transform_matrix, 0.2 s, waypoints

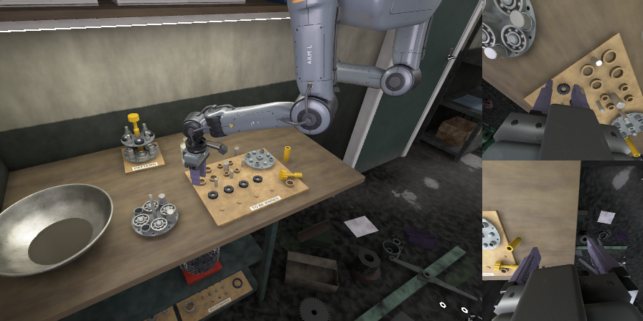R 273 -281 1001, 0 0 -100, 0 -100 0, 94. L 275 346 917, 0 0 -100, 54 -84 0, 39. Base. Camera -345 695 1519, 60 -53 -60, -63 -77 4
right matrix: 1.000 0.000 -0.001 0.273 0.000 -1.000 0.000 -0.281 -0.001 0.000 -1.000 1.001; gripper: 0.094
left matrix: 0.839 0.545 -0.002 0.275 0.545 -0.839 0.003 0.346 -0.001 -0.004 -1.000 0.917; gripper: 0.039
base: 0.000 0.000 0.000

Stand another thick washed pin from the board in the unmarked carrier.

right matrix: 1.000 0.000 0.000 0.274 0.000 -1.000 0.000 -0.281 0.000 0.000 -1.000 1.001
left matrix: 0.820 0.573 0.003 0.305 0.573 -0.820 0.003 0.257 0.004 -0.001 -1.000 0.917
